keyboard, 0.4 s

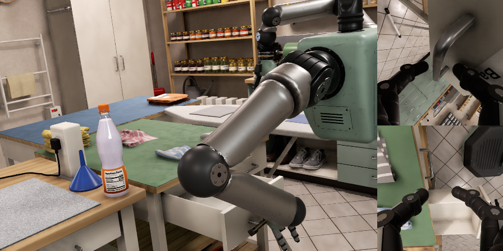R 271 302 1564, -8 99 -7, 73 1 -68, 30, tips 0 -24 145, 23 103 129, 0 23 147, -23 102 129. L 187 585 1138, -2 50 87, -48 -77 43, 31, tips 0 26 144, 23 -102 130, 0 -23 147, -23 -103 129. Base. Camera 1347, -2 24 97, 99 10 0

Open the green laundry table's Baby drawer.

L> r2 s5 z3 thumb 0 -1 1 index 0 2 1
